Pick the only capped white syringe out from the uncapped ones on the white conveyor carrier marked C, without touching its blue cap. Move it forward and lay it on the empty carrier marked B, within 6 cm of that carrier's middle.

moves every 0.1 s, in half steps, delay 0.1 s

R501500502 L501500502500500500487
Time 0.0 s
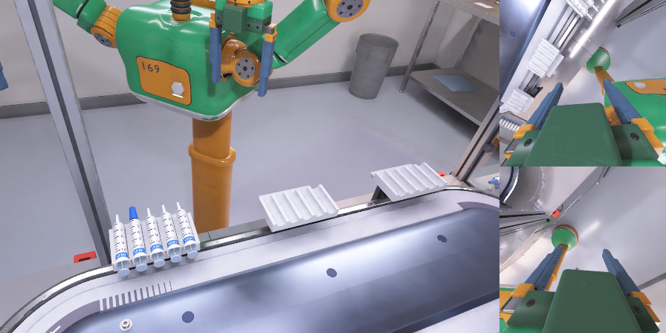C539 R381585406500600500409500542080e384541454 L503573395501600500409500541080e545534413

L501504498499498502500
L502510491497496505485
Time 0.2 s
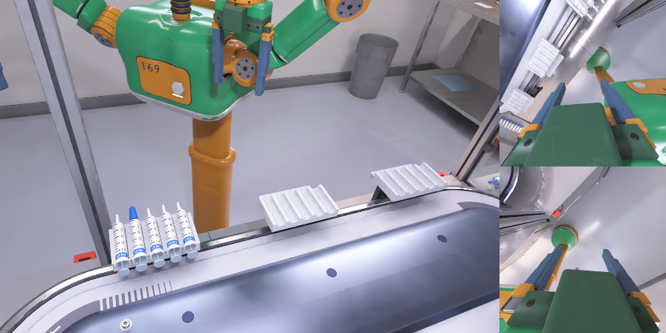C539 R381585406500600500409500542080e384541454 L503573394500600500409500541067e545534413

L504520476492492510500
L506532461488488516487
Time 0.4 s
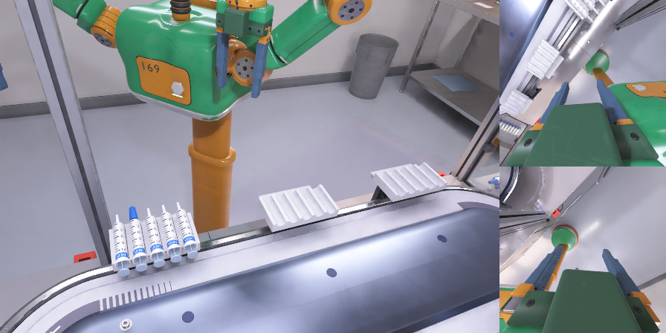C539 R381585406500600500409500542080e384541454 L503575392497600498408498539055e547537412

L507540450485484521500
L505544443485480523488
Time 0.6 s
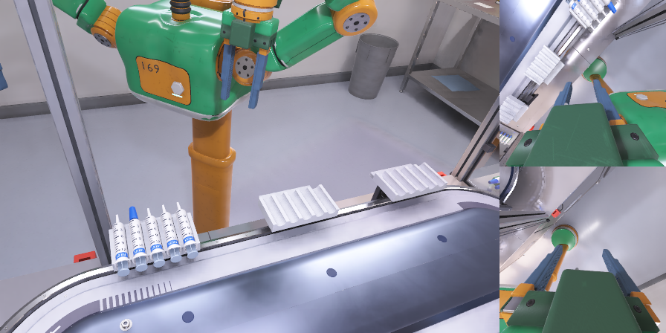C539 R381585406500600500409500542080e384541454 L504579387489599493406492533042e552542410

L500546440485478523500
L496544441486476525500
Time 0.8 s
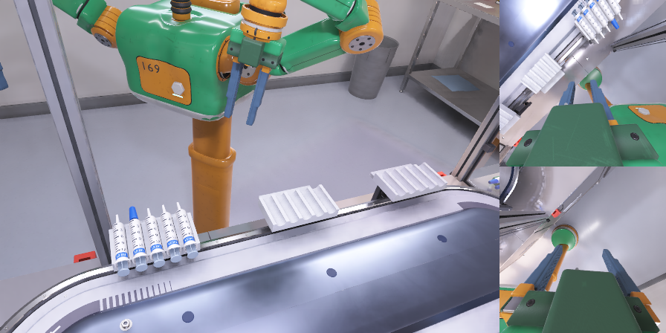C539 R381585406500600500409500542080e384541454 L504585380481597487405485526030e555550407

L495532460488482518500
L496514485e507514502
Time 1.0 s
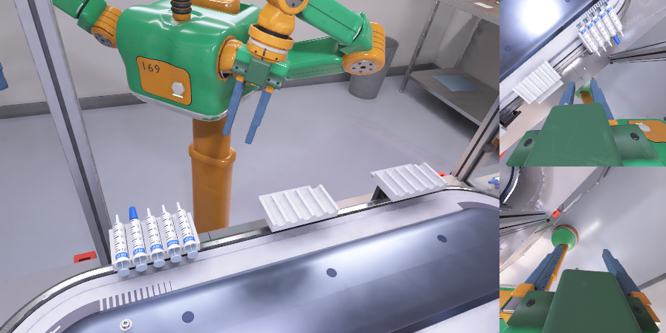C539 R381585406500600500409500542080e384541454 L503589375475595482404479520030e558558404

L498502499498498501487e503486518
L495508489498492507500e504506505
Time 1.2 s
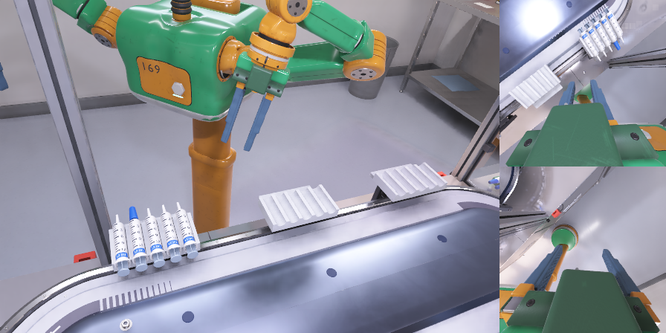C539 R381585406500600500409500542080e384541454 L503589374475595481404479520017e558556406

L490528465494482516500e509554479
L482540451494476522500e505574464
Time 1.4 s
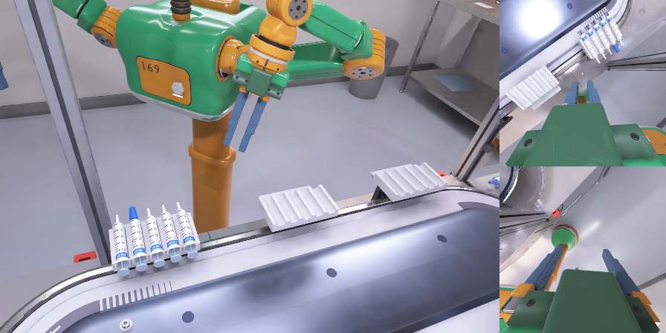C539 R381585407500600500409500542080e384541454 L502592371471593478405473514017e559561404

L473540445496474522500e500546477
L463538448500472521500e496528478
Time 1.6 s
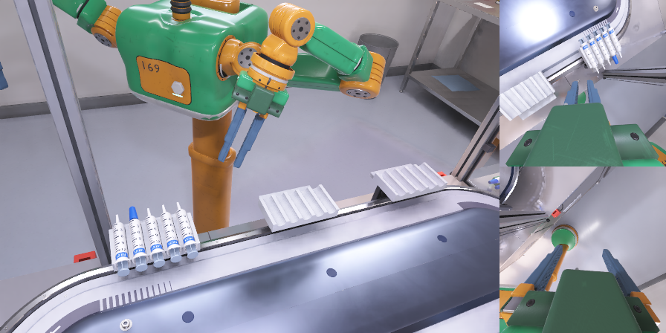C539 R381585406500600500409500542080e384541454 L499596364465590474406465506017e559567401

L454538454503470518500e479550452
L441532460506470515500e448578417
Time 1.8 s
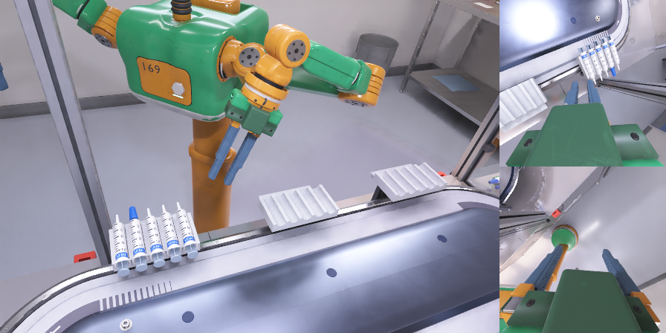C539 R381585406500600500409500542080e384541454 L494601359462588471409459495017e557572396

L430530463510468508500e422576403
L422526465512470499500e402546409
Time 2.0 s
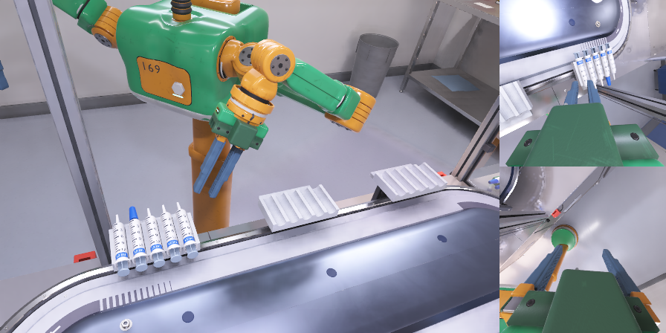C539 R381585406500600500409500542080e384541454 L487604355462588471412457483017e548581386

L419522470511474489500e391508420
L425518475509478479500e391480437
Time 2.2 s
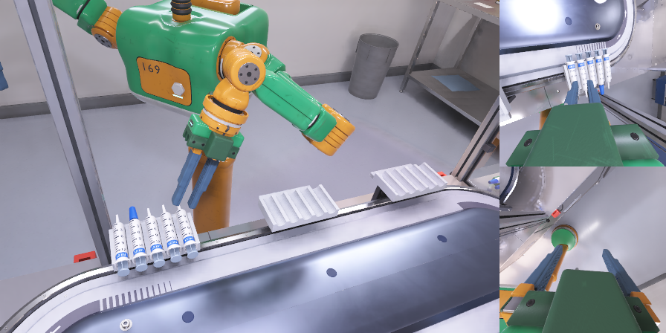C539 R381585406500600500409500542080e384541454 L478607351469591472412462472017e537582377

L438512480505484472500e398464453
L453508482500488469500e409460469
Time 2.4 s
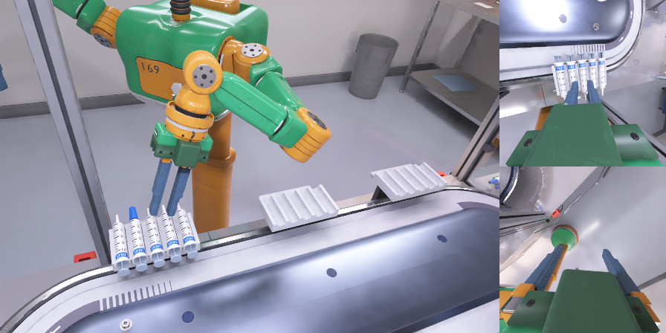C539 R381585406500600500409500542080e384540455 L471608348481595473410473466017e525578371

Re500502494 L468508480493494467500e419462483
L480506479491498467500e429464492
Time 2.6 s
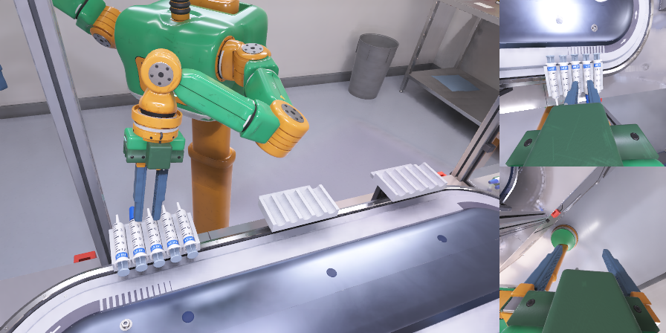C539 R381585406500600500409500542080e384541455 L467609346495596472408484464017e516574369

L488504478490500472500e446470498
L495504483490500478500e459478501
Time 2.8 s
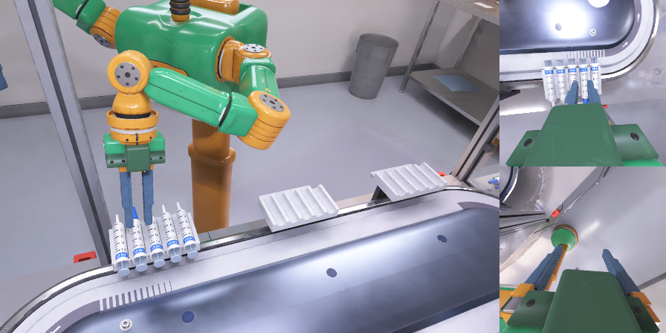C539 R381585406500600500409500542080e384541455 L465610343506595469407494464017e510570369

L499504490491500484500e469480502
L501502496495500491500
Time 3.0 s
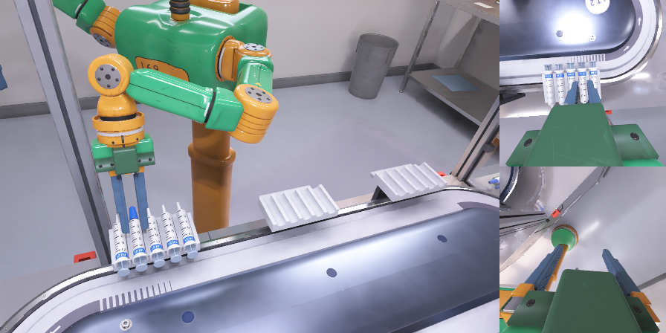C539 R381585406500600500409500542080e384541455 L465610342512593466407499464017e507568369

hold
hold
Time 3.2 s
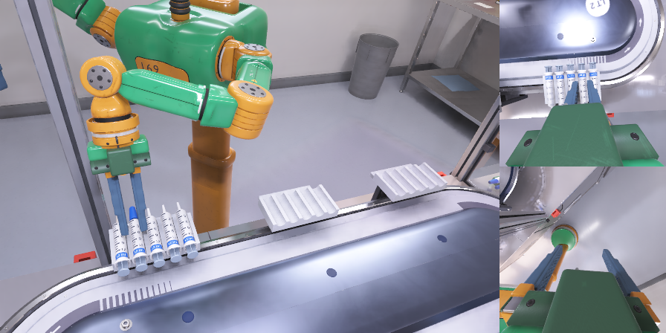C539 R381585406500600500409500542080e384541455 L465610342514593465407500464017e506568369

hold
hold
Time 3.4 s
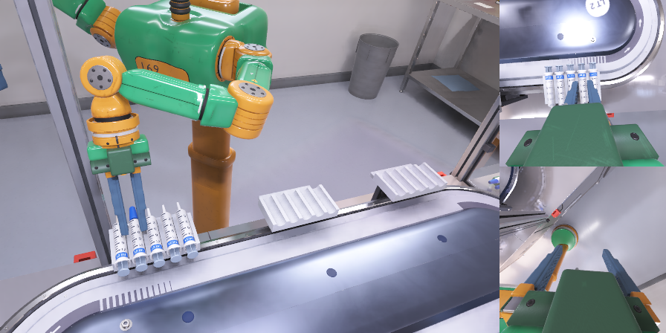C539 R381585406500600500409500542080e384541455 L465610341513593465407500464017e506568369

hold
L503500503
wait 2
L503504503500502500500
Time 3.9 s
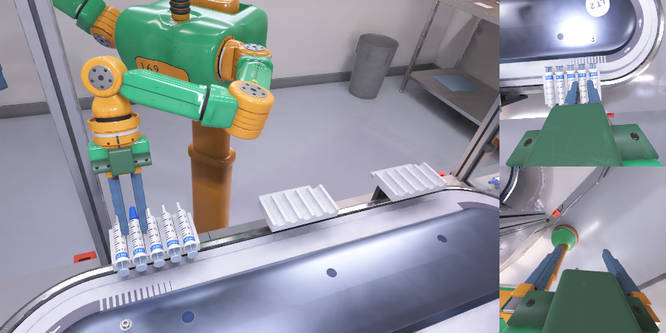C539 R381585406500600500409500542080e384541455 L465610342513593465407500464017e506568369

L503510503
L504516505500502500500e506496500
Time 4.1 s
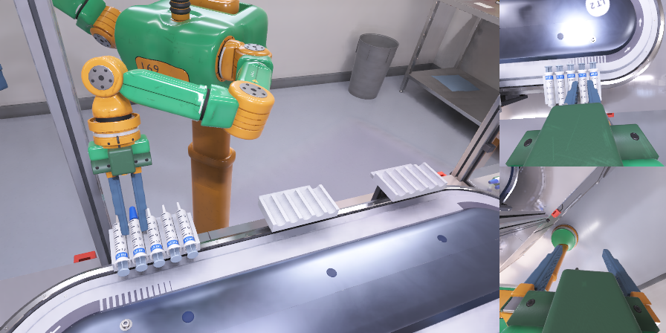C539 R381585406500600500409500542080e384541455 L465611342513593465406500465017e507568369

L504520505500502500500e506494500
L504520505e508502500
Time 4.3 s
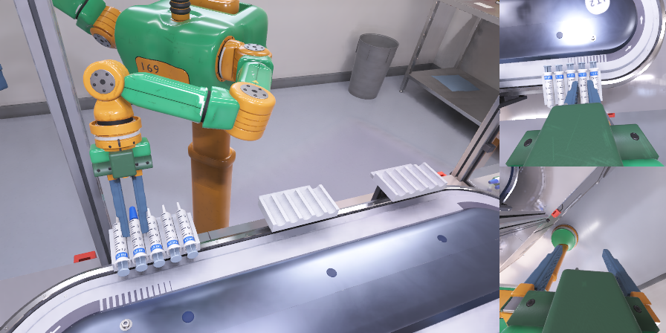C539 R381585406500600500409500542080e384541455 L465613342513593465406500465017e507568369

L503520503e502502499
L502520506e500500500
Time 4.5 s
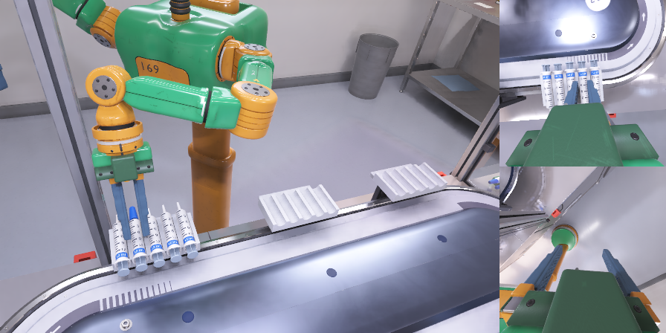C539 R381585406500600500409500542080e384541455 L465615342513593465406500466017e508568369

L498518509e500502500
L499518513
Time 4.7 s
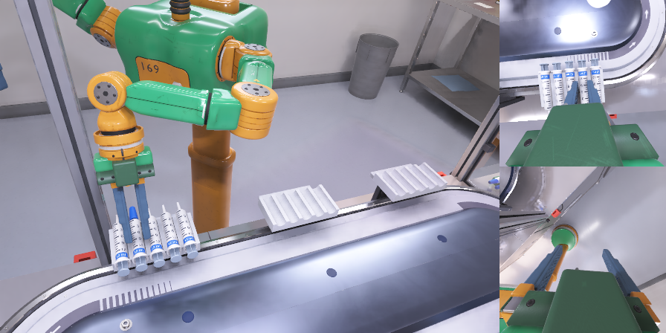C539 R381585406500600500409500542080e384541455 L465617343513593464406500465016e508568369

L501520512
hold
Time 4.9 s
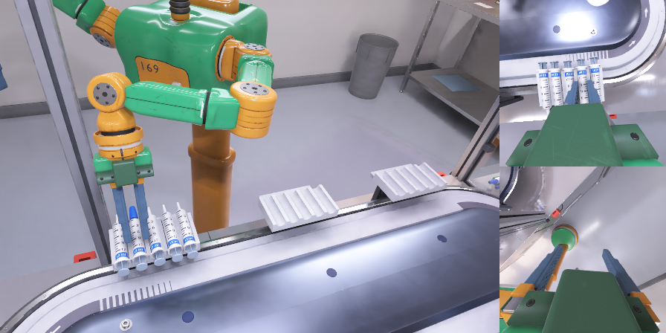C539 R381585406500600500409500542080e384541455 L465617343513592463406499465017e508568369

L503518510504502501497
hold
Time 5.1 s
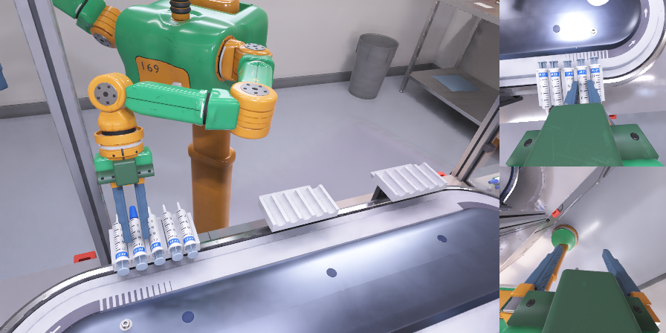C539 R381585406500600500409500542080e384541455 L465617343513592463406499466017e508568369

L502516508504500499500
L502516508504500499496
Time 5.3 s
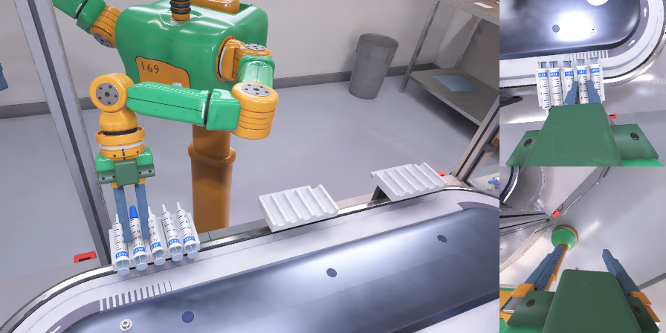C539 R381585406500600500409500542080e384541455 L465617343512592463406499466017e508568369

L502516508504500499508
hold
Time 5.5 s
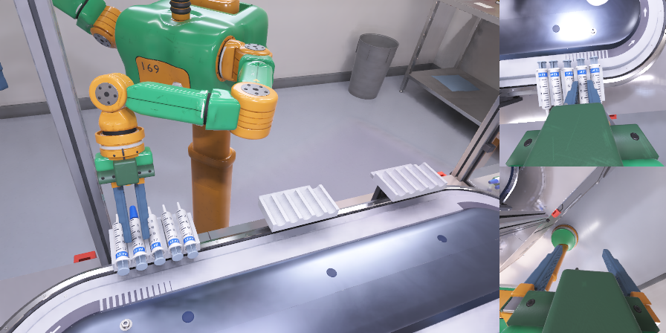C539 R381585406500600500409500542080e384541455 L465617343512592463406499466017e508568369

hold
hold
hold
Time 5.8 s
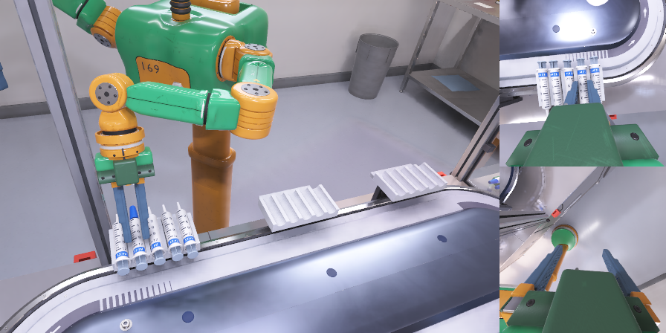C539 R381585406500600500409500542080e384541455 L465617343512592463406499466017e508568369

L502506508
L502494508e501488502
L504478505
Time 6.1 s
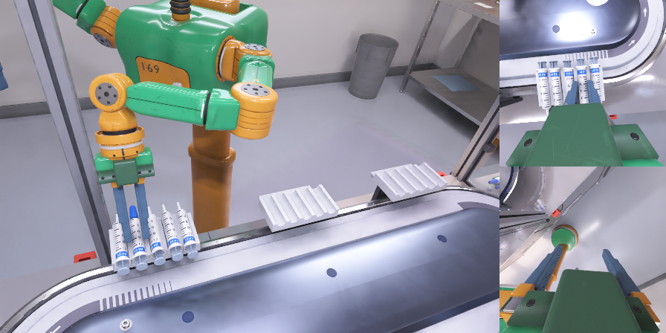C539 R381585406500600500409500542080e384541455 L465617343513592463406500466017e508567369

L506460507
L519450509501500502500
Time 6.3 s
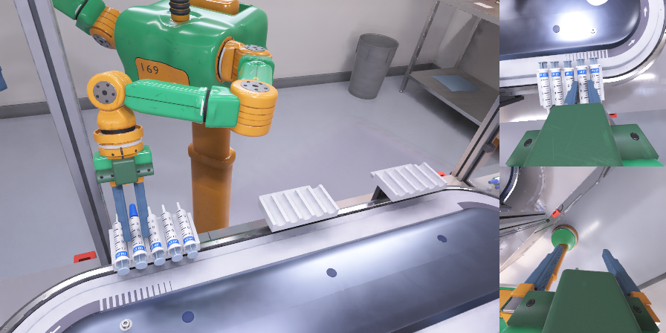C539 R381585406500600500409500542080e384541455 L465614344513593465406500466017e508564370

L539448514
L568466523499500502500
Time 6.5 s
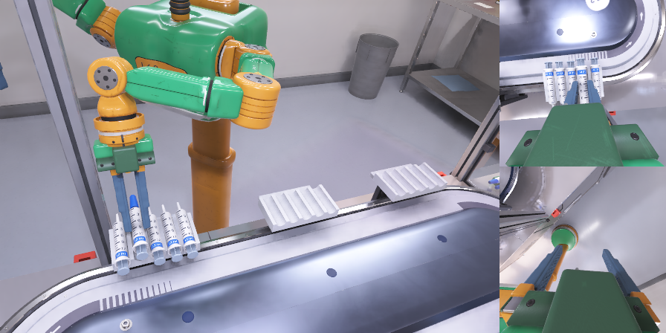C539 R381585407500600500409500542080e384541455 L467609345511593465406499466017e512562370

L593486530497498505500
L607496535499498504500
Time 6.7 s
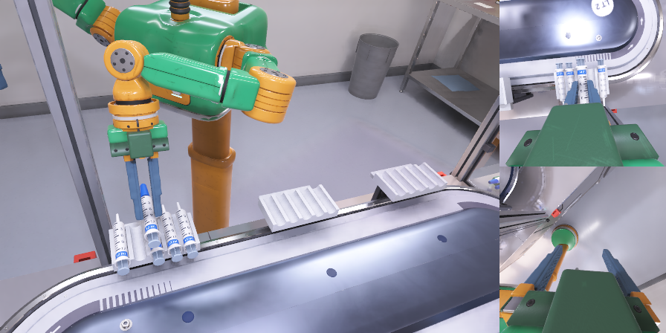C539 R381585406500600500409500542080e384541455 L475606348509592463406496467017e523562372

L610500538501498504500
L608500539501498502500
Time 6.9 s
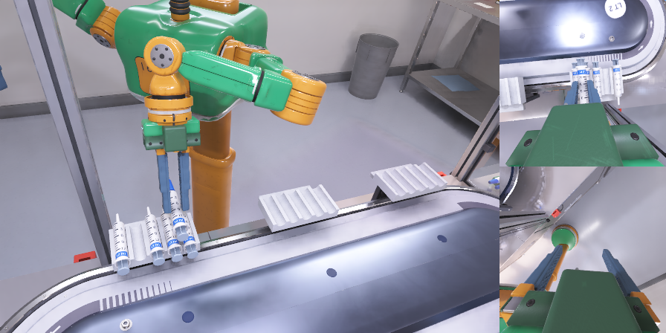C539 R381585406500600500409500542080e384541455 L486605351507592462406493467017e535564376

L606500539501498502500
L604500538501498502500
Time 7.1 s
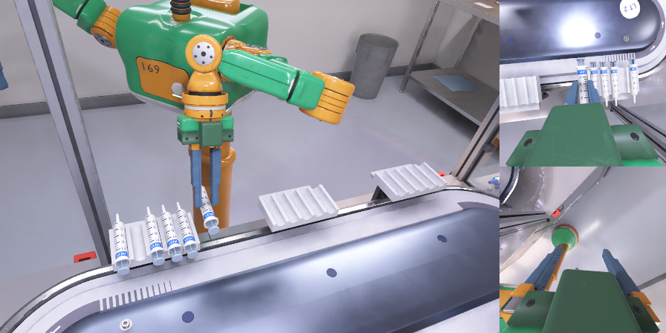C539 R381585406500600500409500542080e384541455 L498605355505592461406491467017e546567384

L606502537499498502500
L608500537499498502500
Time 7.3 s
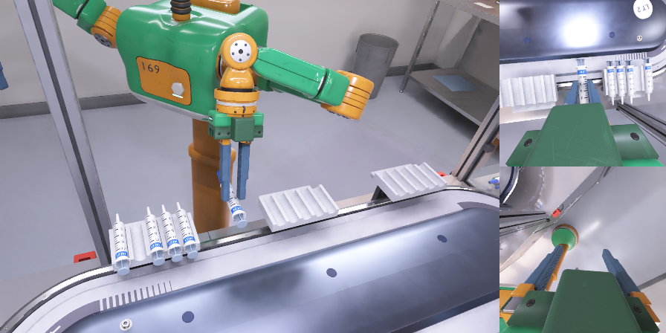C539 R381585406500600500409500542080e384541454 L509605359503592461406489467017e556571395

L608500539499498502500
L606502539499498502500
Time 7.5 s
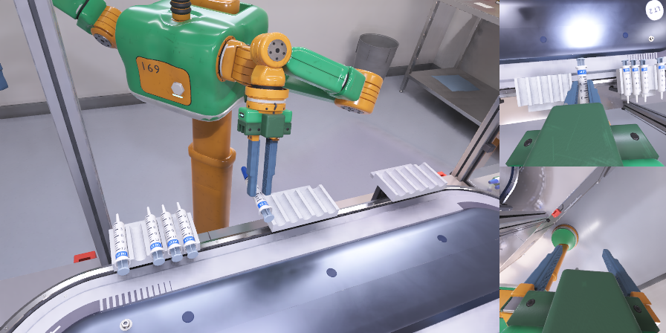C539 R381585406500600500409500542080e384541454 L520605363500592460407486467017e562576409

L602504538499498502500e515534622
L590508533e502512612
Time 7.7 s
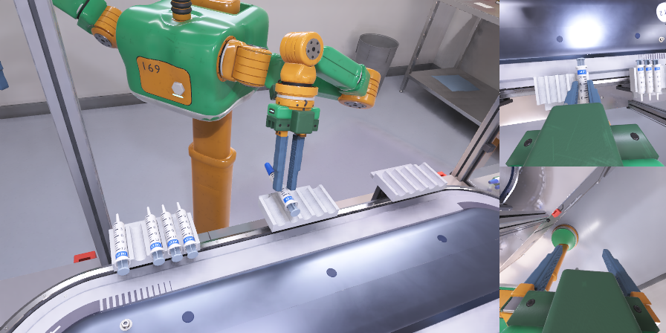C539 R381585406500600500409500542080e384541454 L531606367498591460407483467017e564580423

L571516526499498498500e493500595
L542522516499498498500
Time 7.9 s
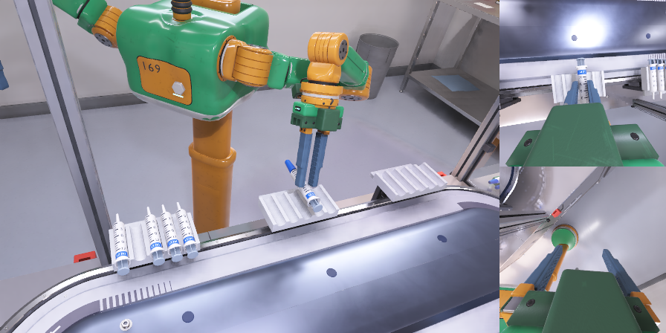C539 R381585406500600500409500542080e384540454 L540607370497591460407482467017e563580433

L516524506
L502516501
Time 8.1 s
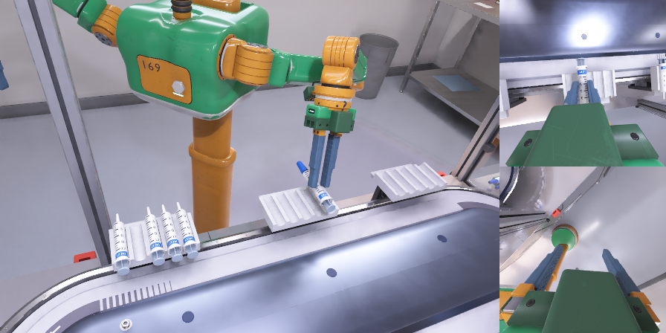C539 R381585407500600500409500542080e384540454 L543609371497591459407482467017e562581436

hold
hold
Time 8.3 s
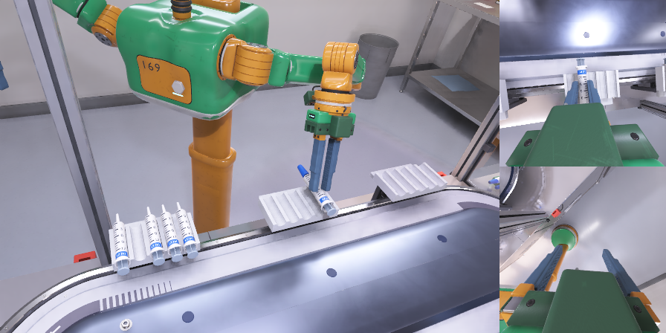C539 R381585406500600500409500542080e384540454 L543611371498591459407483466017e562581436

hold
hold
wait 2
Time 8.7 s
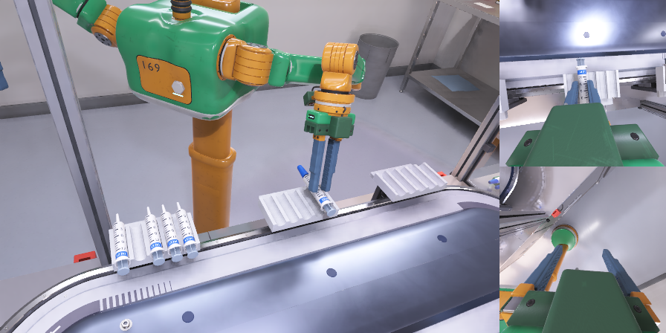C539 R381585406500600500409500542080e384540454 L543611371498591460407483466017e562581436

L499498504
hold
L499500502
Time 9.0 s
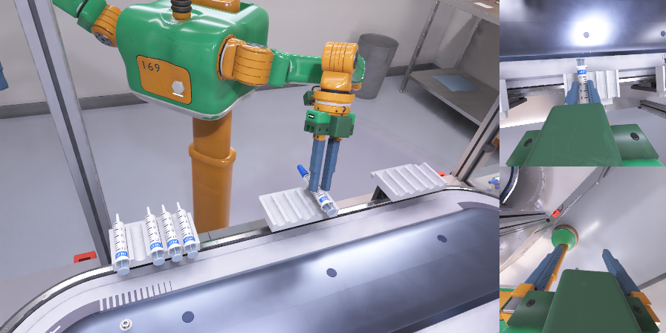C539 R381585406500600500409500542080e384540454 L543611371498591460407483466017e562581436

hold
hold
L499508502502500501500
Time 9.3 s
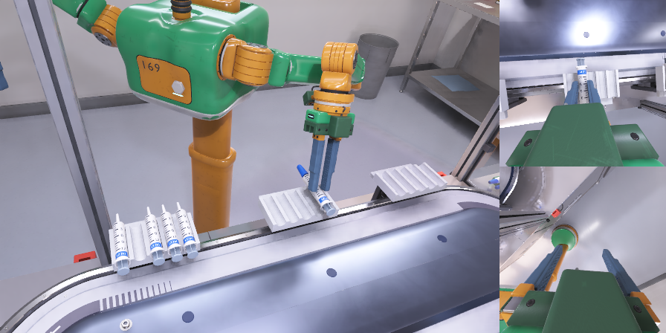C539 R381585406500600500409500542080e384540454 L543611371498591460407483466017e562581436

L497518505505500503500
L497526505505502503500
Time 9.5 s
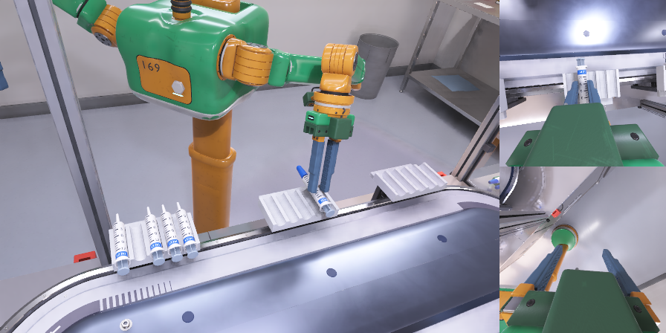C539 R381585406500600500409500542080e384540454 L543613372497592461408482466017e562581436

L497528505504502501500
L497524503504500501500
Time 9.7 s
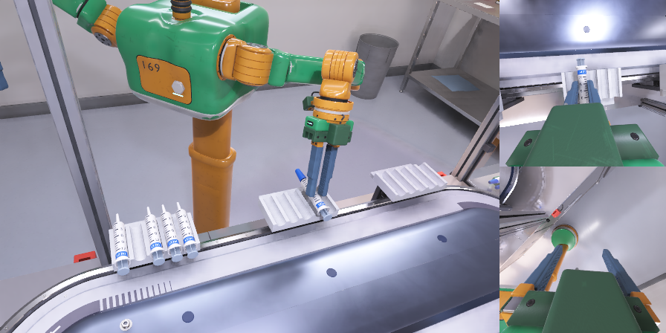C539 R381585406500600500409500542080e384540454 L542616372496593463407482467017e562582437

L499518502
hold
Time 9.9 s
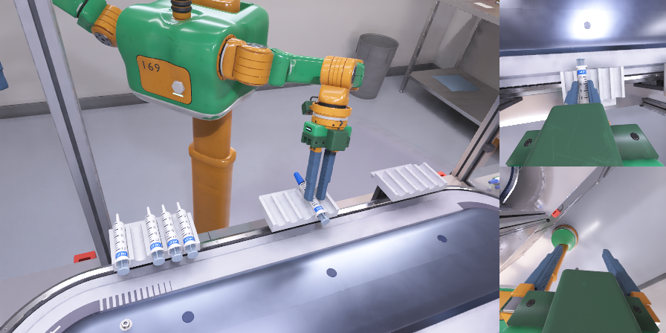C539 R381585406500600500409500542080e384540454 L542618372495593464408482466017e562582437

hold
hold
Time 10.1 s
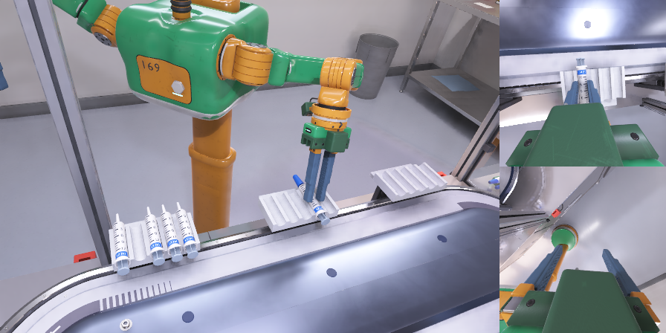C539 R381585406500600500409500542080e384540454 L542618372496593464408482466017e562582437

L501502502500500500515
hold
hold
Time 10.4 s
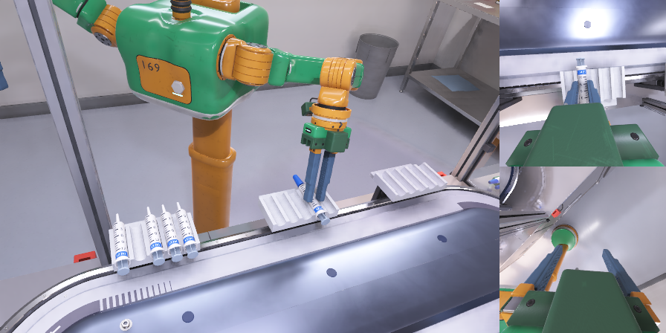C539 R381585406500600500409500542080e384540454 L542618372495593464407482466030e562582438

hold
L501500502
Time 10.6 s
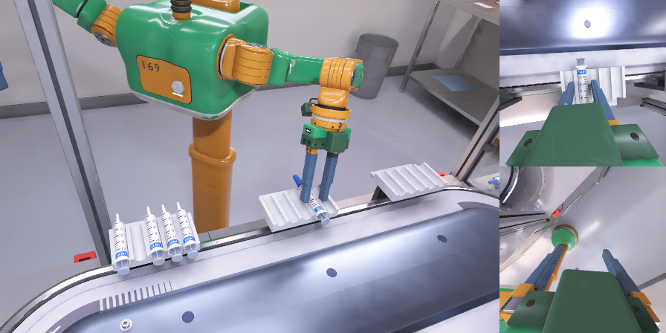C539 R381585406500600500409500542080e384540454 L542618372496593464407483466032e562582438

L501492502
L501478502
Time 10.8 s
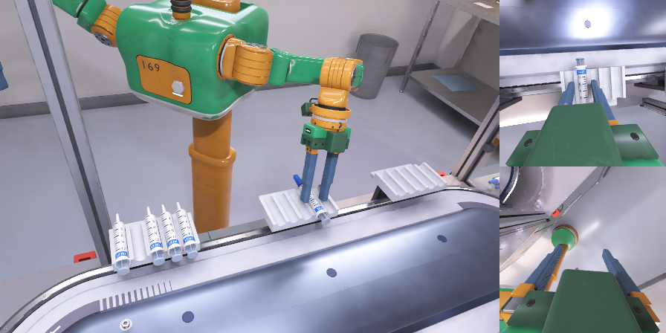C539 R381585406500600500409500542080e384540454 L542618372496593464407483466032e562582437

L498458509
L494444516
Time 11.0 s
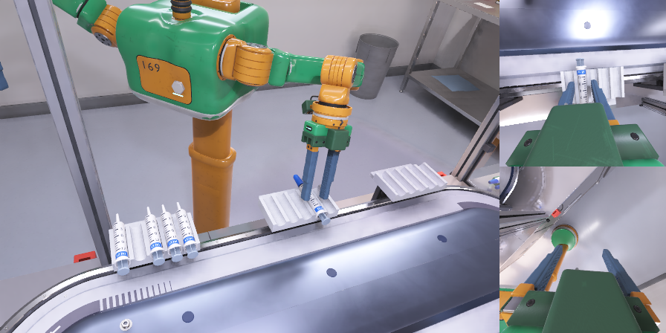C539 R381585406500600500409500542080e384540454 L542615372496593464408482466032e562580436

L488442526
L486446533e502476501
